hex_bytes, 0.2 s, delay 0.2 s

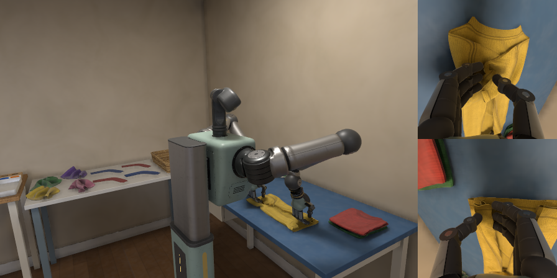R 454 684 1253, 37 91 21, -83 42 -37, 18, tips 0 -18 145, 23 17 147, 0 17 146, -23 17 146. L 269 674 1493, 36 91 21, 82 -42 38, 17, tips 0 18 145, 23 -17 147, 0 -17 146, -23 -17 147. Base. Camera 1559, -1 21 98, 100 5 0

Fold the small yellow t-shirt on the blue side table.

800800800800800800B6A8007EF800800811800800811800800800800800800800800800800B778008128008007EF8008007F48018007ED800800800800
